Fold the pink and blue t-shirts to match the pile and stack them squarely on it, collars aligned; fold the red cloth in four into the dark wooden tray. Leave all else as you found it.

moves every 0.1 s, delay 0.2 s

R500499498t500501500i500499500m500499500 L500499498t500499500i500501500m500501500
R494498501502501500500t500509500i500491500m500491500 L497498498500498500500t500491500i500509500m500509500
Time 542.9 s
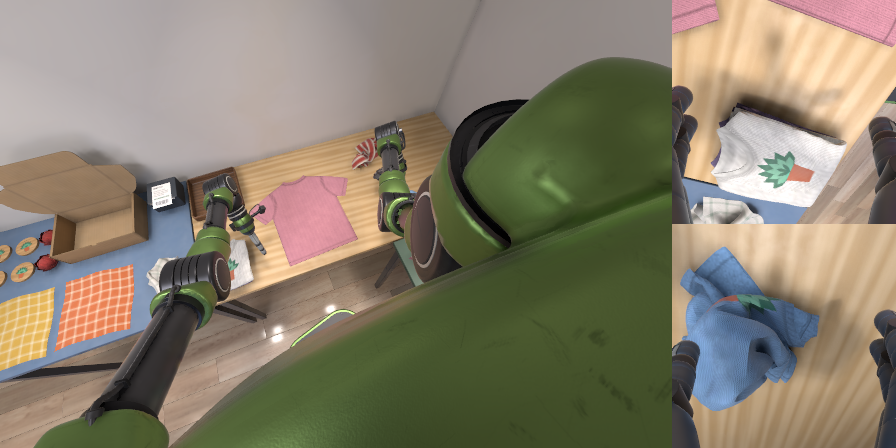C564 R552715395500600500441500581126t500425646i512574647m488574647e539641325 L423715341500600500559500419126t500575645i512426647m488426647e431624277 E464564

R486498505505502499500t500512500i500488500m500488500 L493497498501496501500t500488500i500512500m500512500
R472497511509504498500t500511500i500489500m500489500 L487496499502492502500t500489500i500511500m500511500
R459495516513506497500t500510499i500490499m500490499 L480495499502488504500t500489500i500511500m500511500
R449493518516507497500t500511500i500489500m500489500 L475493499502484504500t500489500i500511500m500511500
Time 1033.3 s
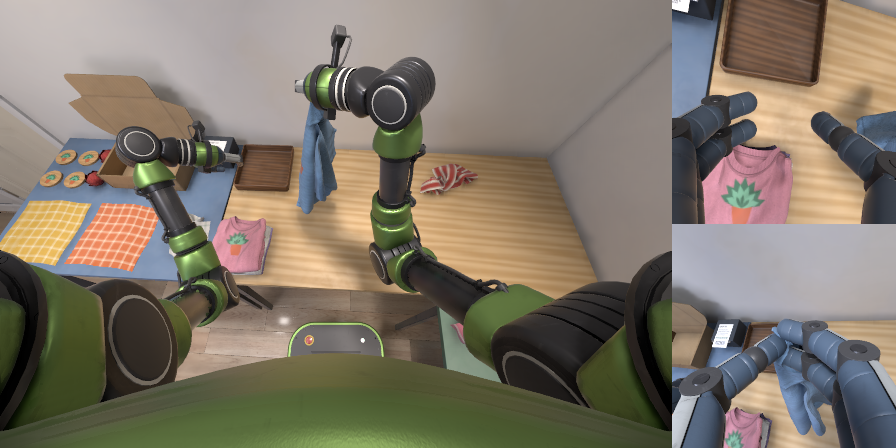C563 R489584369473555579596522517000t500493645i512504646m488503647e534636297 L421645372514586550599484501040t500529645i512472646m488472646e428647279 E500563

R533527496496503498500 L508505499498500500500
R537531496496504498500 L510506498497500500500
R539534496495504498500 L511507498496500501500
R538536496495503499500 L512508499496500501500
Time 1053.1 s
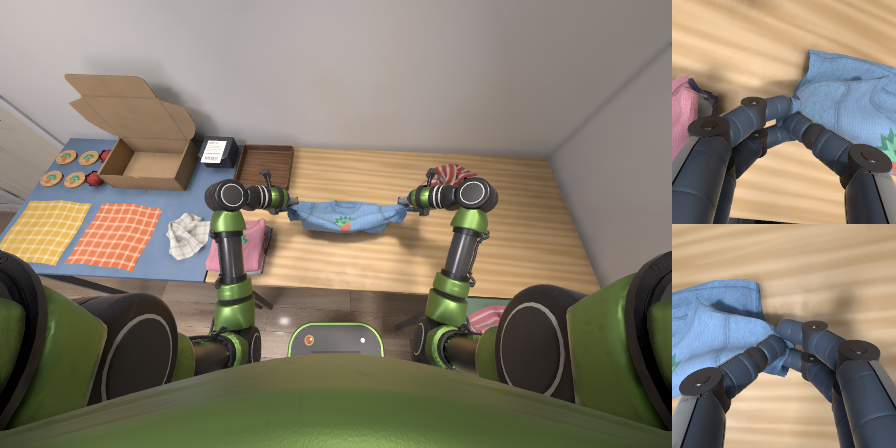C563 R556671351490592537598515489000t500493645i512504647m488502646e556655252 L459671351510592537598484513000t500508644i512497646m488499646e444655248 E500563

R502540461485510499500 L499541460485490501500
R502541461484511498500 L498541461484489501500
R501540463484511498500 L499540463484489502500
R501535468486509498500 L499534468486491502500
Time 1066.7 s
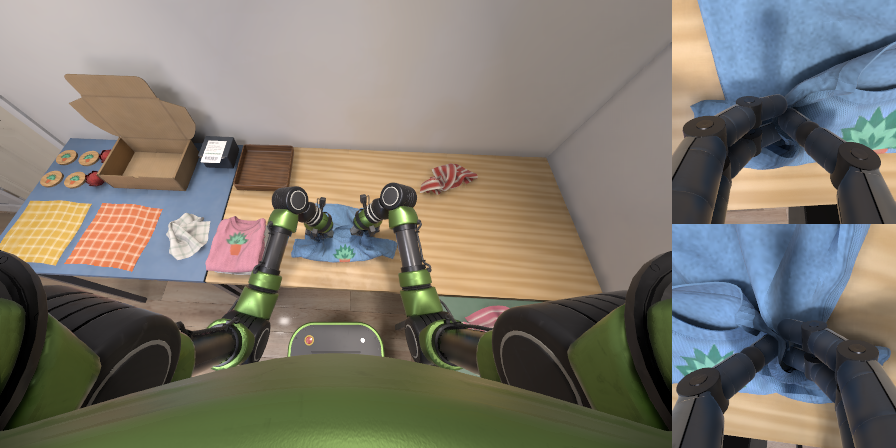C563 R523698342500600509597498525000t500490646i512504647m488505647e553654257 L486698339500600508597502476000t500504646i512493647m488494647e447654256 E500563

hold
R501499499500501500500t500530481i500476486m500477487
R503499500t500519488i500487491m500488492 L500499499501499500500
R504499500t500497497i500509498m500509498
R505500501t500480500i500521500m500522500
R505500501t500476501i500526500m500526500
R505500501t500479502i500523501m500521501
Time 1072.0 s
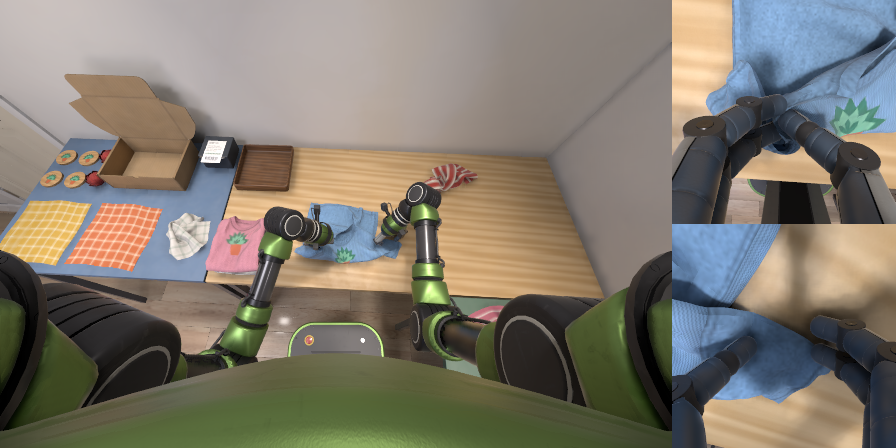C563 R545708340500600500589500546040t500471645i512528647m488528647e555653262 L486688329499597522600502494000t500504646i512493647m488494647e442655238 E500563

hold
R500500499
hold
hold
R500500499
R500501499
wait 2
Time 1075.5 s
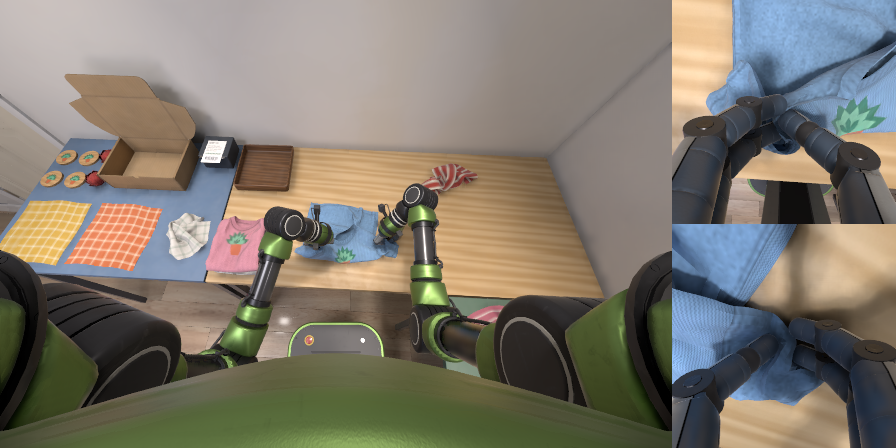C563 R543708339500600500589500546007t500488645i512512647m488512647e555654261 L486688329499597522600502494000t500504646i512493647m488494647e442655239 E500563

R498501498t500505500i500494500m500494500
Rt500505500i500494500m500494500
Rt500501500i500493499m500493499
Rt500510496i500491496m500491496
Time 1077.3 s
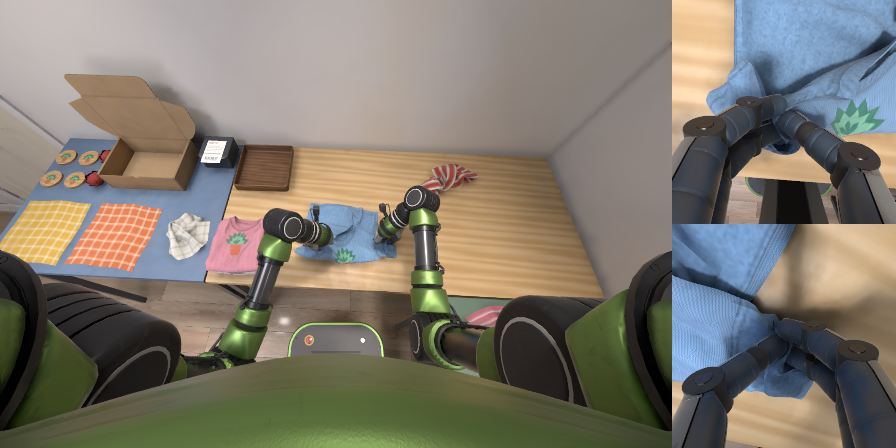C563 R542704337500600504592499539000t500494645i512504647m488506647e555654256 L485687328500597523600502495000t500504646i512493647m488494647e441654237 E500563

R500479481509514502500 L498498490502498499500
R500481477510514502500 L499498490502498499500
R500483475510514502500 L499498490502498499500
R500487476509512502500 L499499491502498500500
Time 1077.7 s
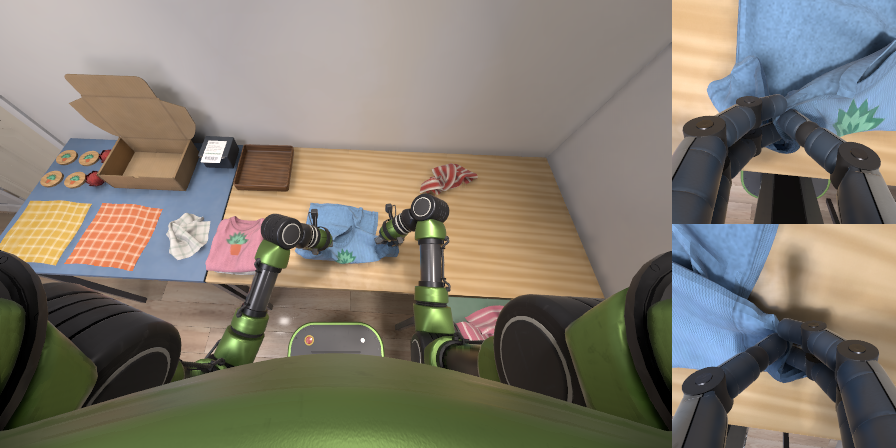C563 R542697334500599513597497524000t500494645i512504647m488506647e554655245 L485687326500597525600501499000t500504646i512493647m488494647e440654233 E500563

R500490480507509502500 L499499493
R500494487504506501500 L500500495
L500500497
hold
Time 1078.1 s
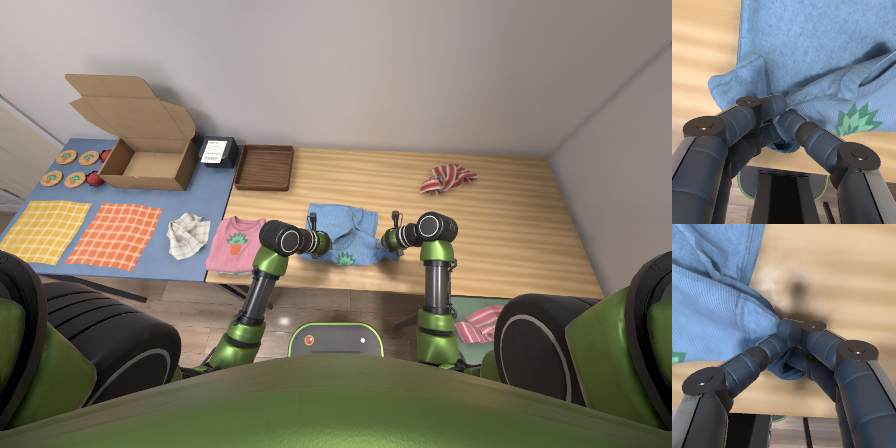C563 R542692327500597523600498510000t500494645i512503647m488506647e553654231 L485686323500596527600500501000t500504646i512493647m488494647e438653230 E500563

hold
hold
hold
R500497495498502501500 L499500495498499499500
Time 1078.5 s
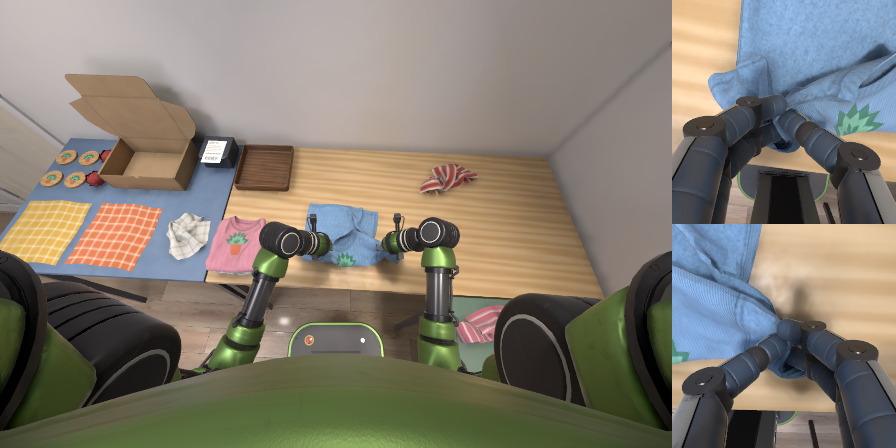C563 R542691325500597524600498507000t500494645i512503647m488506647e553653228 L485686323499596528600500501000t500504646i512493647m488494647e438653229 E500563

R501494490495504501500 L499500491495497499500
R502493482491508501500 L498501484490495499500
R502493475489511502500 L498503478486493499500
R502495470486513502500 L498505474484492498500
R502498467485513502500 L498508471483491498500
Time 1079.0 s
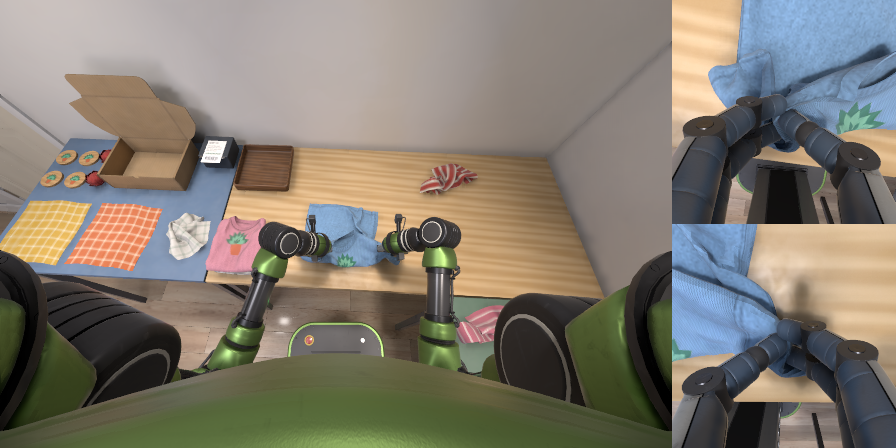C563 R543690323500598520600499503000t500494645i512503647m488506647e553653228 L485686320500597523600500503000t500504646i512493647m488494647e438653229 E500563

R501505465484513501500 L499511468483490499500
R501512464484512500500 L499515466482489500500
R500518463483512499500 L500518466483489501500
R500522463483511499500 L500521466483489501500t500469479
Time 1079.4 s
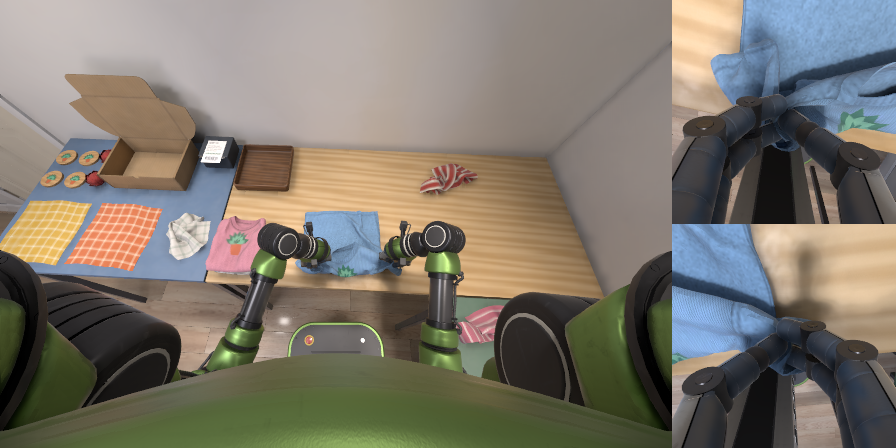C563 R543690313500600505599501489000t500494645i512503647m488506647e552652224 L484689312500600505599499513000t500504646i512493647m488494647e437653227 E500563

R500524464484511499500 L500523468484489501500
R500526466486511498500i500483489 L500525470485489501500
R500523472488510498500 L500523476488490501500
R500520478491508498500 L500519481491492501500
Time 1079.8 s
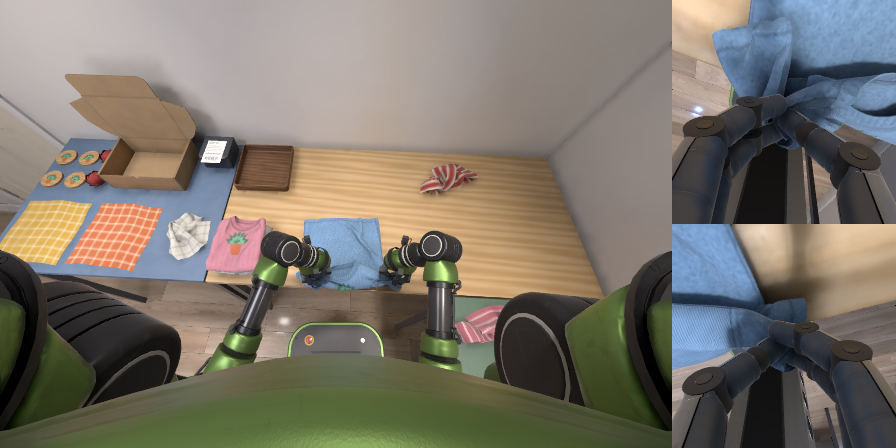C563 R543696301500599486597496476000t500494645i512497644m488506647e552651219 L484695300500599486597503525000t500504646i512493647m488494647e435652224 E500563

R500512487 L500512489
hold
hold
hold
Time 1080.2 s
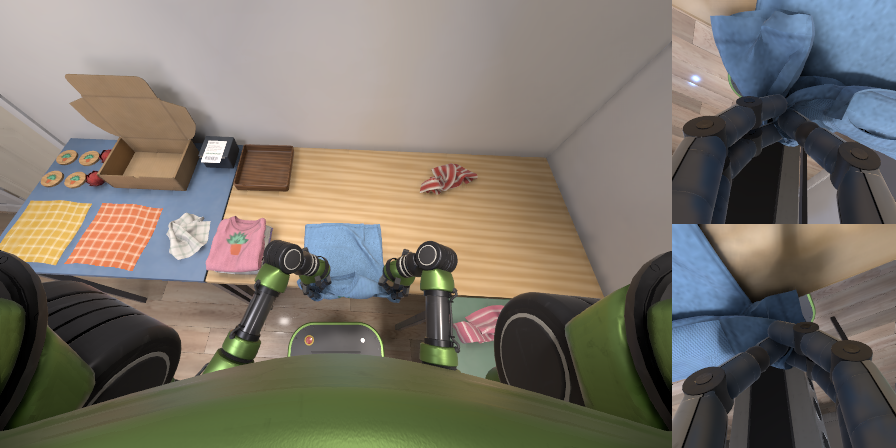C563 R543703293500597475594491468000t500494645i512497644m488506647e551650215 L484702294501597475594508533000t500504646i512493647m488494647e434651222 E500563

R500500499
hold
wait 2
R500495503503499501500 L500495502503501500500
R500490507506498501500 L500489506507502500500
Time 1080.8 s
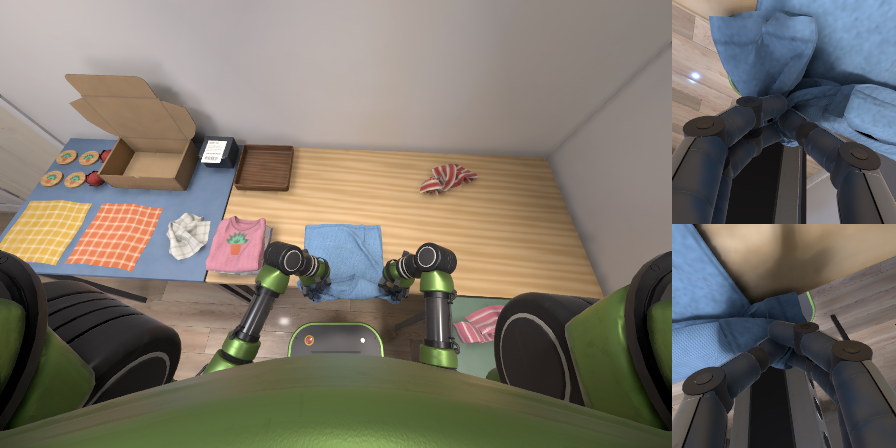C563 R543703292500597475594491468000t500494645i512497644m488506647e551649215 L484702293501597475594508534000t500504646i512493647m488494647e434651222 E500563

R501482513512497502500 L501481512512503499500
R501477518516496502500 L501475517516505499500
R501473522519495502500 L501470520518505498500
R501471525519494502500 L501467522519506498500
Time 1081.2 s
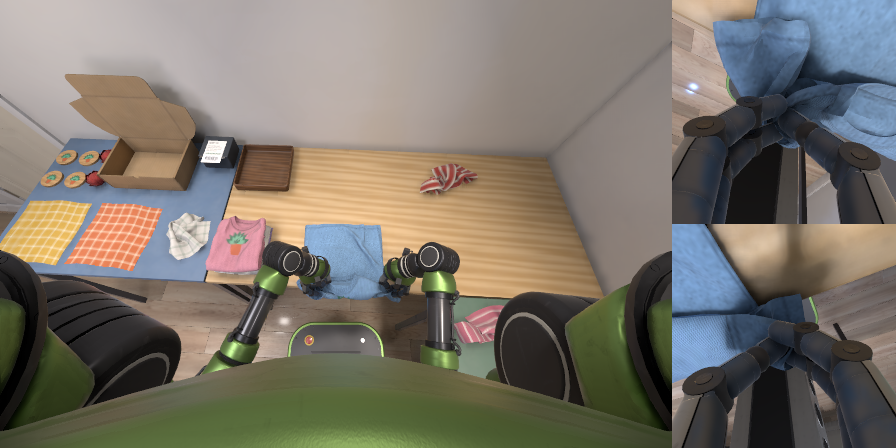C563 R544700295499598482595495469000t500494645i512497644m488506647e551649214 L484699296501598482595505532000t500504646i512493647m488494647e433651221 E500563

R501469527519494502500 L500466524519505498500
R502468528517494502500 L500465526518505498500
R502467530515495502500 L501465528515505498500
R502467531512496502500 L501464530512505498500
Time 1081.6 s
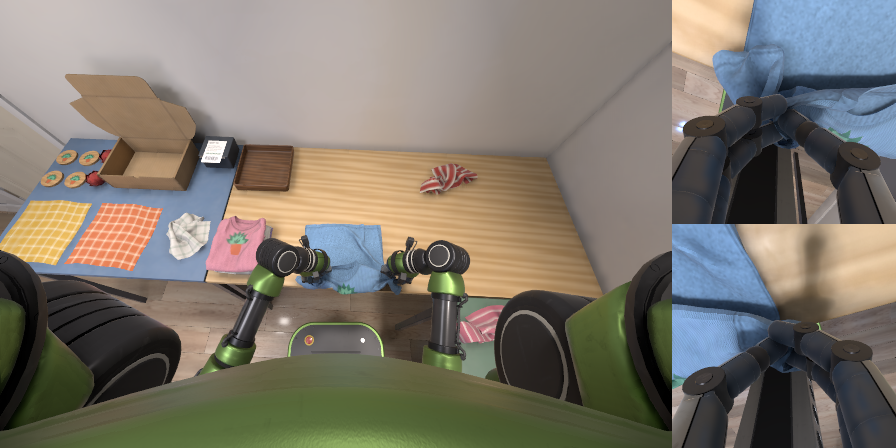C563 R544691304497600503597503475000t500494645i512497644m488506647e549649213 L485688304502600503596497526000t500504646i512494647m488494647e433650220 E500563

R502466533511496502500 L501463533511504499500
R502465535510496502500 L501461535510504499500
R502464535510496502500 L501461535510504499500
R502463536510496501500 L501460536510504499500
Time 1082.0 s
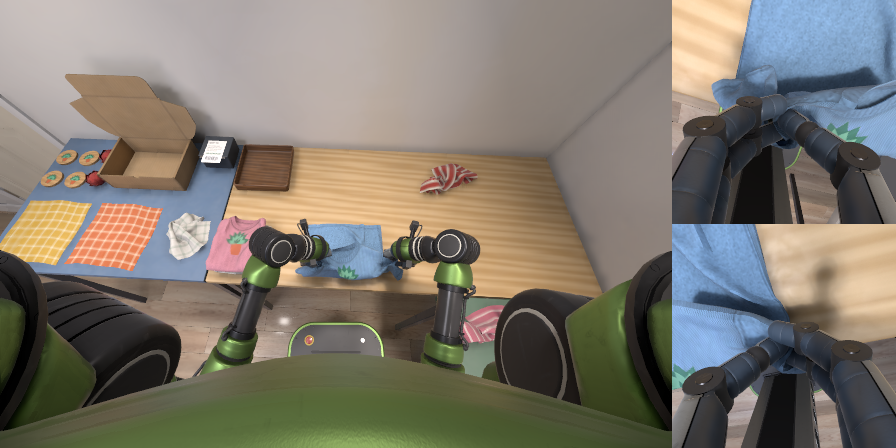C563 R544680314495598517598509480000t500495645i512497644m488506647e549651219 L485677314505598517598492520000t500504646i512494647m488494647e435652224 E500563

R502463536510496501500 L501460536510504499500
R501463536510497501500 L501459536510503499500
R501463536509497502500 L501459536510503499500
R501462535510497502500 L501460536510503499500
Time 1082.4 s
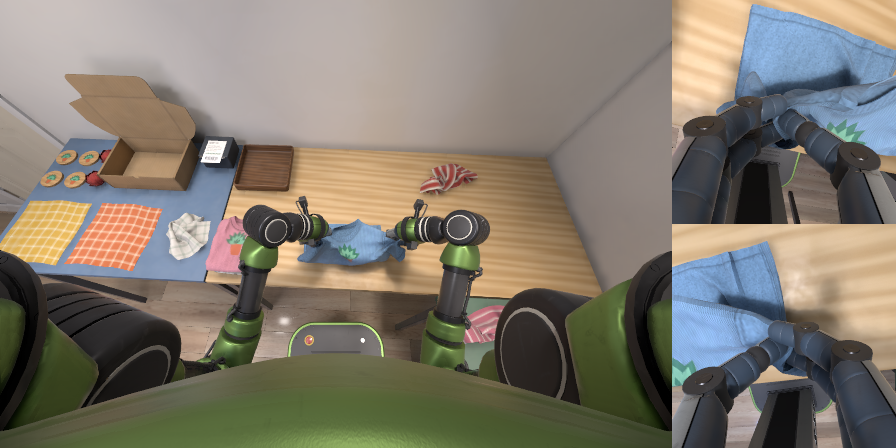C563 R545668326492596527598512486000t500495645i512497644m488506647e551653230 L485664326507596527598489515000t500504646i512494647m488494647e440654234 E500563

R502462535510497501500 L501460536510503499500
R502462534510497500500 L501460535510503500500
R502462534510498499500 L501459533510503500500
R501462533510498499500 L501459532510502500500
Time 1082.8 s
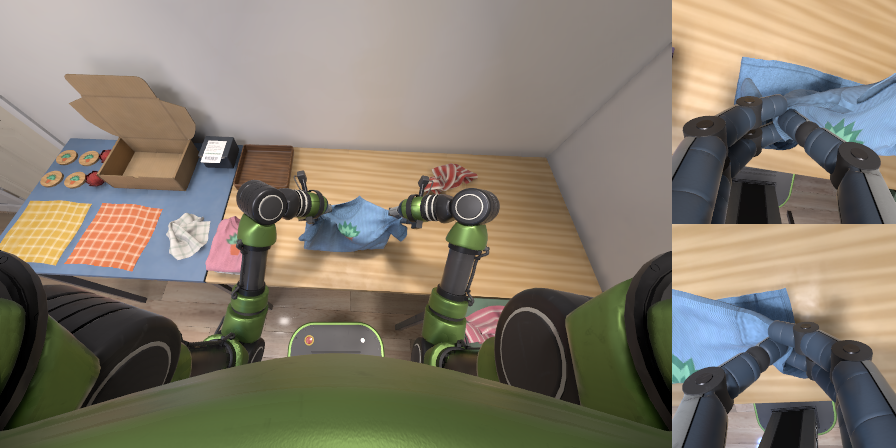C563 R545656338490592537598515491000t500495645i512497644m488506647e554655243 L485651338509592537599486510000t500504646i512494647m488494647e444655247 E500563

R501462533510498499500 L501458533510502501500
R501462533510498499500 L501458533510501501500
R501462533511498499500 L501459533510501501500
R501462534511498499500 L501460534510501501500
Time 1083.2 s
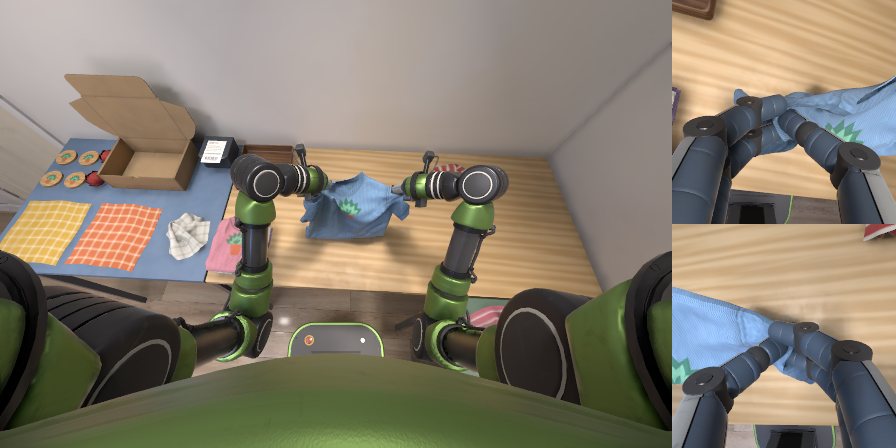C563 R546644349490588546599515495000t500495645i512497644m488506647e556654256 L486638349510588547599486506000t500504646i512494647m488494647e448653261 E500563

R500463535511499499500 L500462535510502501500
R500465536510499500500 L500463536511502501500
R500466537509499500500 L500465537510502501500
R501467539509499500500 L500466538509501500500
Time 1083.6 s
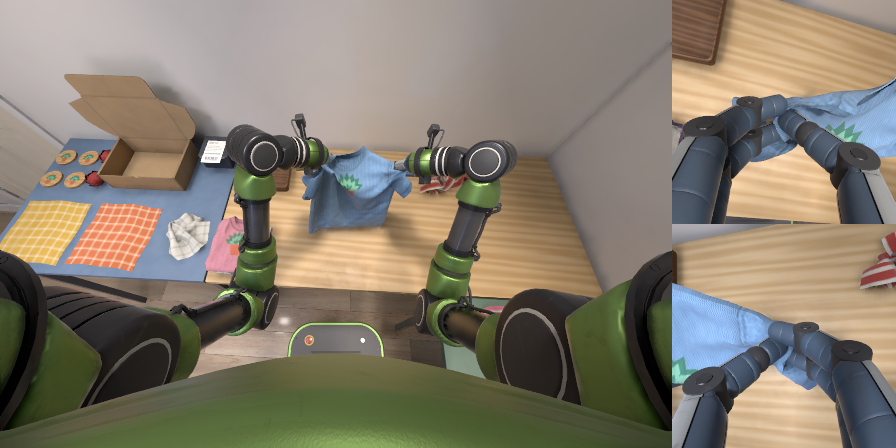C563 R546632361490582556599514498000t500495645i512497644m488506647e559652269 L486626360509582556599487503000t500504646i512494646m488494647e451650274 E500563

R500468541508499499500 L500467541508500500500
R500469543507500500500 L500468543507500500500
R500471544507500500500 L500471544507500500500
R500475545507500500500 L499475545507500500500
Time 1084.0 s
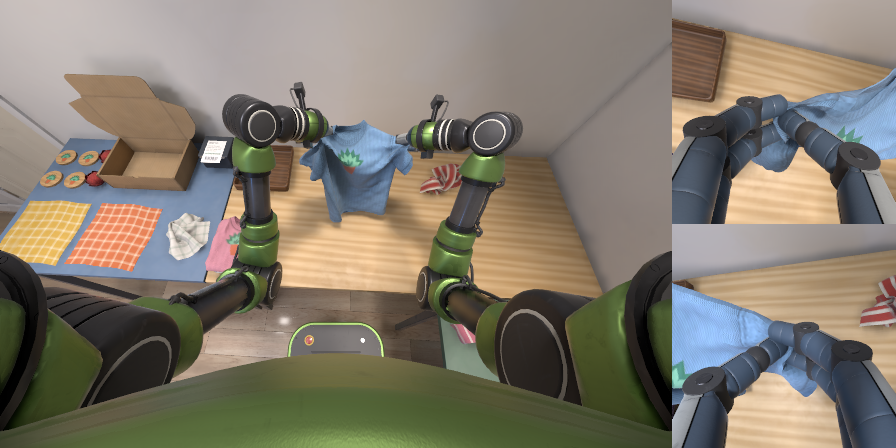C563 R546622374489577563599514500000t500495645i512497644m488506647e560648281 L486615373510577563599487501000t500504646i512494646m488494647e453645286 E500563

R499481547506500500500 L499481547506500500500
R499487548505500500500 L499487548505500500500
R499491549505500500500 L499491549505500500500
R500494549 L499494549
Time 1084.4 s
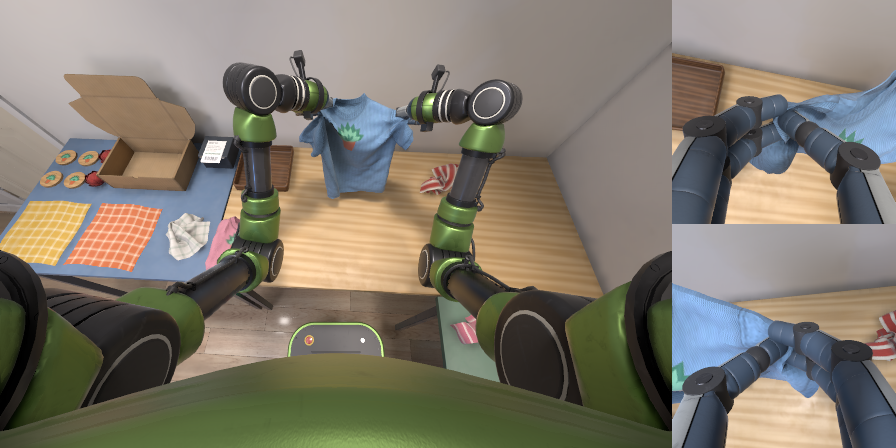C563 R546615389489573568599514501000t500495645i512497644m488506647e561642293 L486607388510573568599487500000t500504646i512494646m488494647e454638297 E500563

R500496543504500500500 L499496543504500500500
R500497534 L499498534
R499499520 L499499520
R499498509 L500498509
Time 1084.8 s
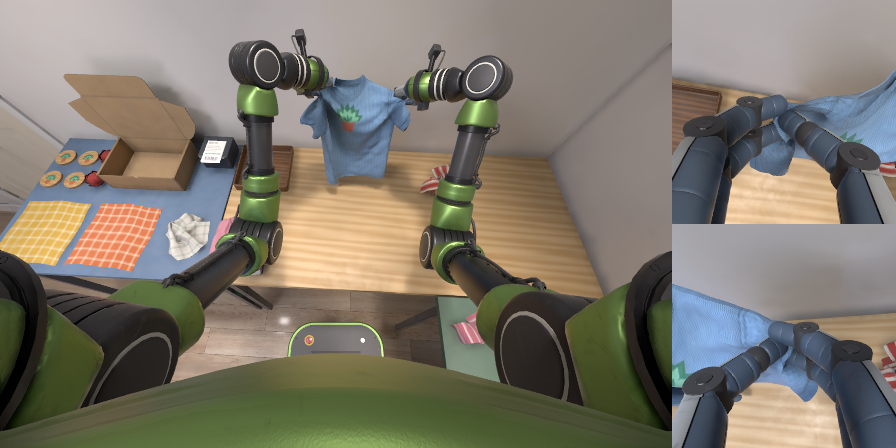C563 R546613404489570570599514502000t500495645i512497644m488506647e562636302 L486606404510570571599487499000t500504646i512494646m488494647e454632305 E500563

hold
hold
R500499499
hold
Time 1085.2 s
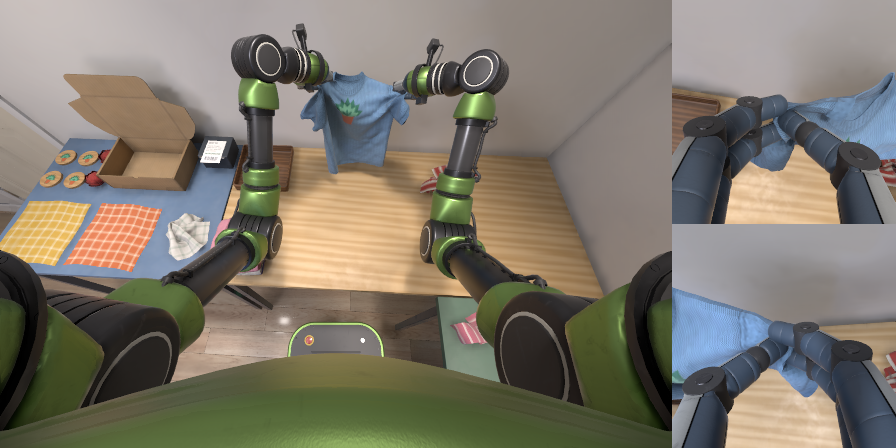C563 R546613408489569571599514502000t500495645i512497644m488506647e562633304 L486605408510569572599487499000t500504646i512494646m488494647e454630307 E500563

hold
hold
hold
L499499498
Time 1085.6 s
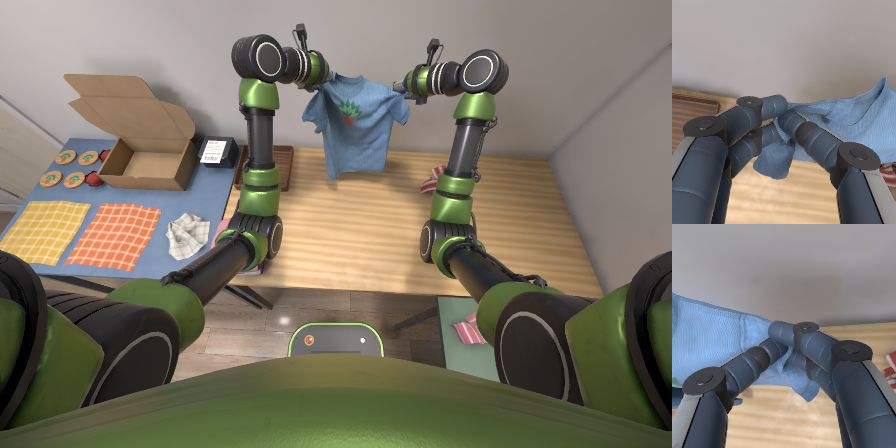C563 R546613408489569571599514502000t500495645i512497644m488506647e562633304 L486605408510569572599487499000t500504646i512494646m488494647e454630307 E500563

hold
hold
hold
hold
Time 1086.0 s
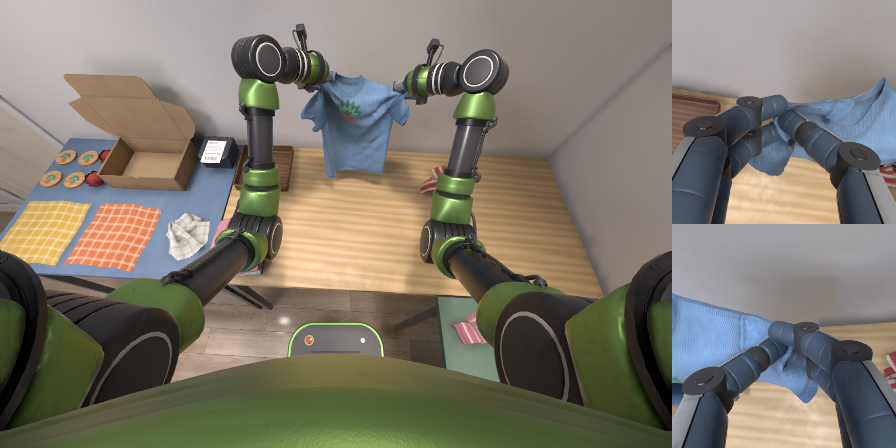C563 R546613408489569571599514502000t500495645i512497644m488506647e562633304 L486605408510569572599487499000t500504646i512494646m488494647e454630307 E500563

hold
hold
hold
hold
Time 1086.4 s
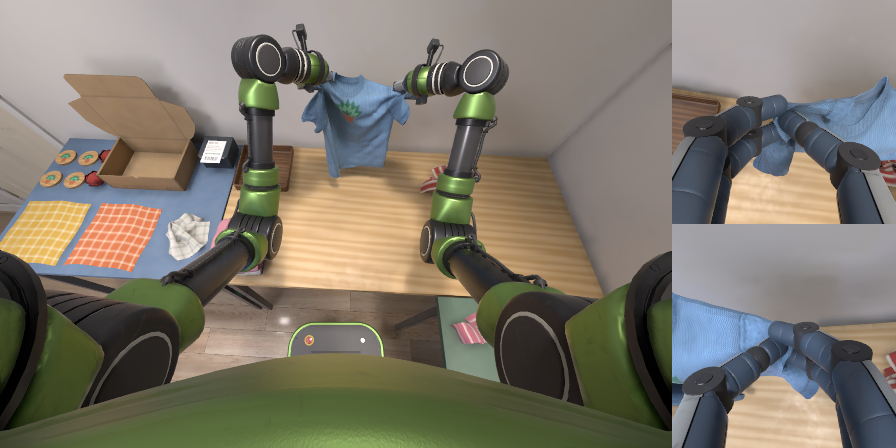C563 R546613408489569571599514502000t500495645i512497644m488506647e562633304 L486606408510569572599487499000t500504646i512494646m488494647e454630307 E500563

hold
hold
hold
hold
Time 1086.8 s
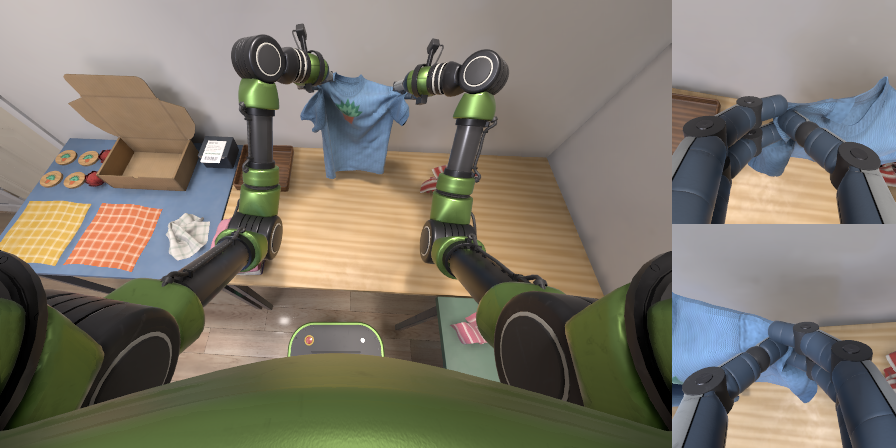C563 R546613408489569571599514502000t500495645i512497644m488506647e562633304 L486605408510569572599487499000t500504646i512494646m488494647e454630307 E500563

hold
hold
hold
hold
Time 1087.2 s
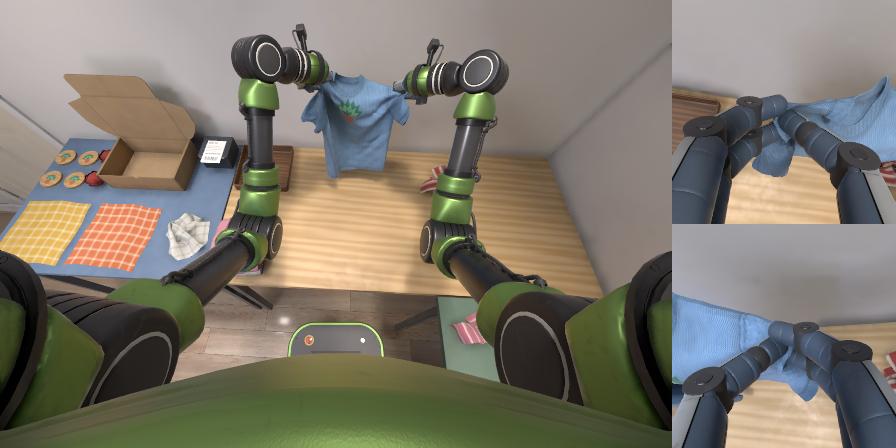C563 R546613408489569571599514502000t500495645i512497644m488506647e562633304 L486605408510569572599487499000t500504646i512494646m488494647e454630307 E500563

hold
hold
hold
hold
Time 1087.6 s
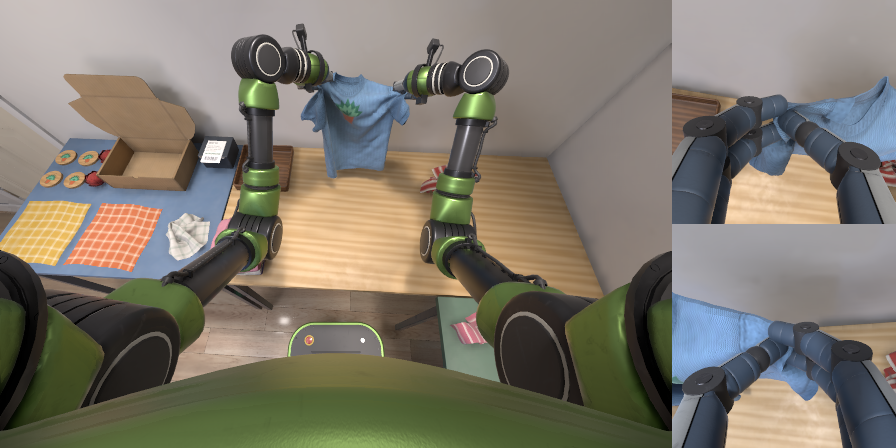C563 R546613408489569571599514502000t500495645i512497644m488506647e562633304 L486605408510569572599487499000t500504646i512494646m488494647e454630307 E500563

hold
hold
hold
hold
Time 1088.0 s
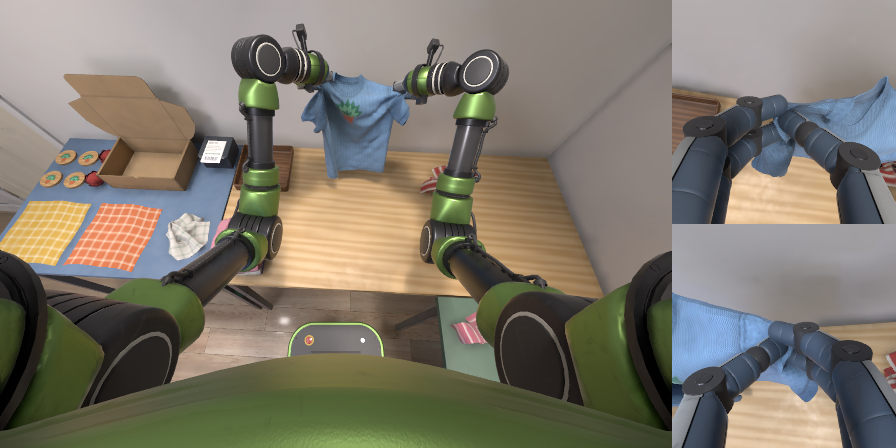C563 R546613408489569571599514502000t500495645i512497644m488506647e562633304 L486605408510569572599487499000t500504646i512494646m488494647e454630307 E500563

hold
hold
hold
hold
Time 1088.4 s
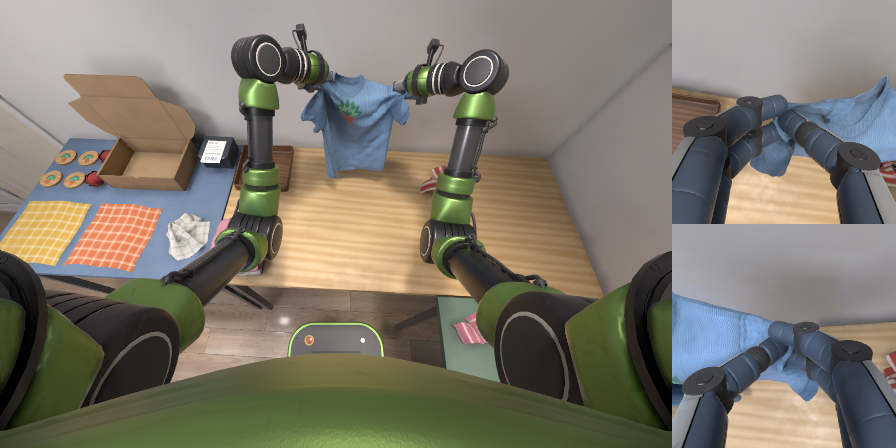C563 R546613408489569571599514502000t500495645i512497644m488506647e562633304 L486605408510569572599487499000t500504646i512494646m488494647e454630307 E500563

R499499498501500499500 L499500499501501502500
R498499498501499498500 L498500499503503504500
R496498498502498497500 L497502498506506508500
R495498498503498496500 L495502498508508511500
R495497498504498496500 L494503498509509513500
R495498498504497496500 L494503498510509514500
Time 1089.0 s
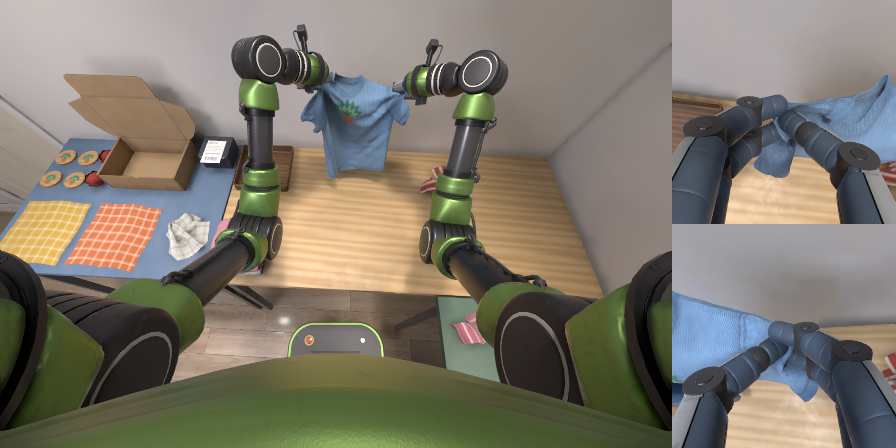C563 R546613408489569572599512503000t500495645i512497644m488506647e561634304 L486606408509568573600491496000t500504646i512494646m488494647e454630307 E500563

R495498498504497496500 L494503498510509515500
R495498498503497495500 L495502498510509515500
R495498498504497495500 L495502498509509515500
R494498498504497495500 L495502498509509514500
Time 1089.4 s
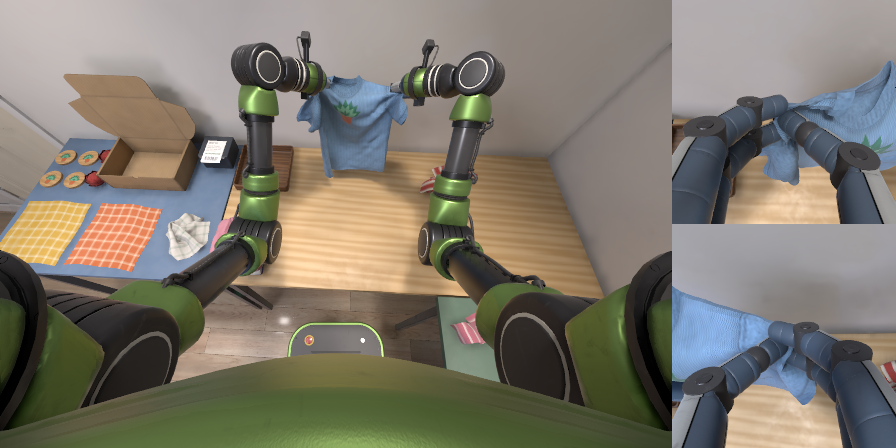C563 R544612408490566574599508506000t500495645i512497644m488506647e561634304 L484607408507561579599507486000t500504646i512494646m488494647e453632305 E500563

R494498499504497496500 L494503498510509514500
R494498498503497496500 L494503498510509514500
R494498498504497495500 L494502498509509515500
R495498498504497494500 L494502498508509516500
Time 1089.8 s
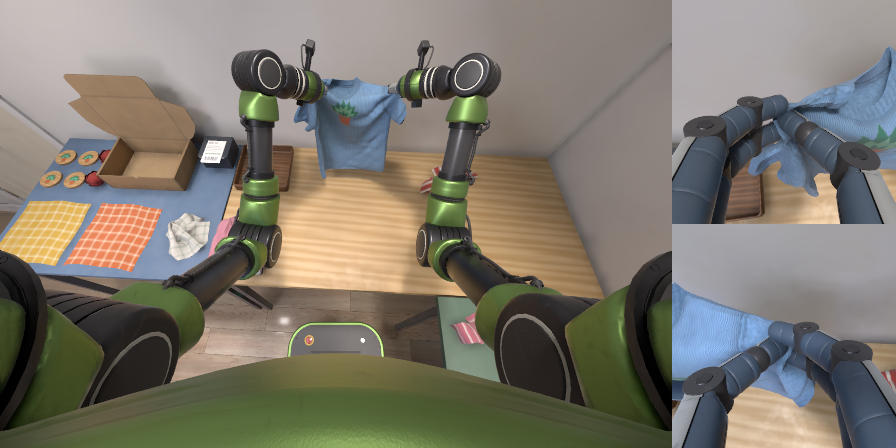C563 R543612408491563577599502510000t500495645i512497644m488506647e559635303 L482608408506553584594525478000t500504646i512494646m488494647e453634303 E500563

R495498499504496494500 L494501498508508517500
R495498499504496494500 L495501498508507517500
R494497499504496493500 L495501498507506517500
R494498498504496493500 L495502498507506517500
